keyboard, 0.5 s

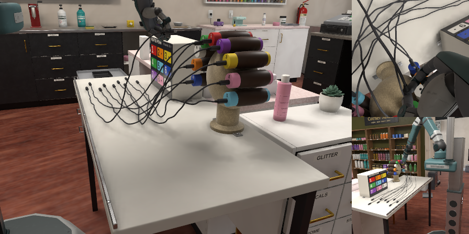R -11 79 866, 78 42 -47, -3 77 64, 2, tips 17 33 108, 19 56 110, 7 45 62. Camera 370, 1 36 93, 100 -2 0

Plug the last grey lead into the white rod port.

> d45 f56 w29 k6 q11 j3 x2
